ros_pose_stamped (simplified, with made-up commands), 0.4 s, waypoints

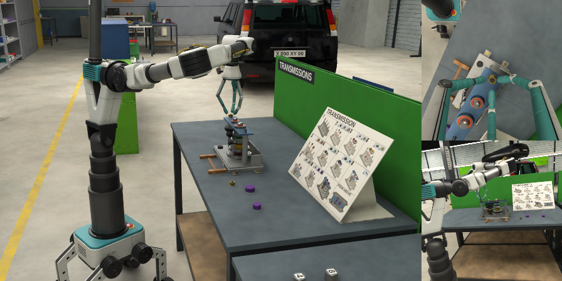R 421 -433 191, 0 0 -100, 87 -49 0, 28, tips 0 -20 200, 18 10 200, -17 10 200. Base. Camera -876 -1722 665, 64 70 -32, 74 -67 0
pose: {position: {x: 0.4206, y: -0.4330, z: 0.1914}, orientation: {x: -0.863, y: -0.505, z: 0.001, w: 0.001}}
gripper: {position: 0.0279}
thumb: {thumb_x: 0.0000, thumb_y: -0.0205, thumb_z: 0.1997}
index: {index_x: 0.0178, index_y: 0.0103, index_z: 0.1996}
middle: {middle_x: -0.0173, middle_y: 0.0101, middle_z: 0.1996}
base: {forward: 0.0000, left: 0.0000, turn_left: 0.000}

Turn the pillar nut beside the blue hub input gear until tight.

pose: {position: {x: 0.4201, y: -0.4330, z: 0.1766}, orientation: {x: -0.863, y: -0.505, z: 0.001, w: 0.001}}
gripper: {position: 0.0276}
thumb: {thumb_x: 0.0000, thumb_y: -0.0201, thumb_z: 0.1995}
index: {index_x: 0.0173, index_y: 0.0106, index_z: 0.1995}
middle: {middle_x: -0.0175, middle_y: 0.0100, middle_z: 0.1995}
base: {forward: 0.0000, left: -0.0001, turn_left: 0.000}
